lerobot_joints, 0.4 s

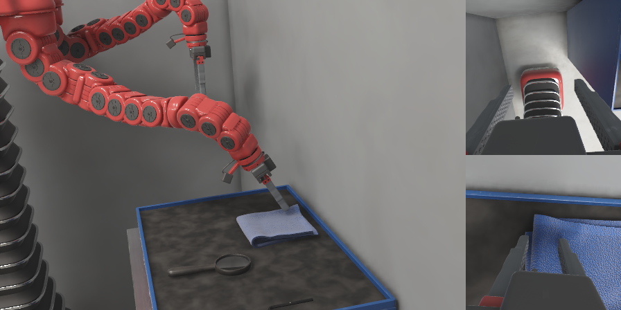R joints 20 23 12 6 28 -24 -43, 710 -524 46, 49 -2 -87, -4 -100 0, 38. L joints 26 37 -32 5 21 -39 47, 591 -66 285, 0 0 -100, 0 -100 0, 80. Torso joints 846. Camera 314 -1892 638, 19 93 -30, 97 -22 -7
{"right_j1.pos": 20.1, "right_j2.pos": 22.5, "right_j3.pos": 12.1, "right_j4.pos": 6.1, "right_j5.pos": 28.4, "right_j6.pos": -23.9, "right_j7.pos": -42.5, "right_grip.pos": 48, "left_j1.pos": 25.9, "left_j2.pos": 37.0, "left_j3.pos": -32.1, "left_j4.pos": 5.2, "left_j5.pos": 21.3, "left_j6.pos": -39.4, "left_j7.pos": 47.2, "left_grip.pos": 100, "t1.pos": 846.4}

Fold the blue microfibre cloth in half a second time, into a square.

{"right_j1.pos": 21.5, "right_j2.pos": 23.7, "right_j3.pos": 10.6, "right_j4.pos": 3.6, "right_j5.pos": 26.8, "right_j6.pos": -21.6, "right_j7.pos": -45.1, "right_grip.pos": 48, "left_j1.pos": 25.9, "left_j2.pos": 37.0, "left_j3.pos": -32.1, "left_j4.pos": 5.2, "left_j5.pos": 21.3, "left_j6.pos": -39.5, "left_j7.pos": 47.2, "left_grip.pos": 100, "t1.pos": 846.4}
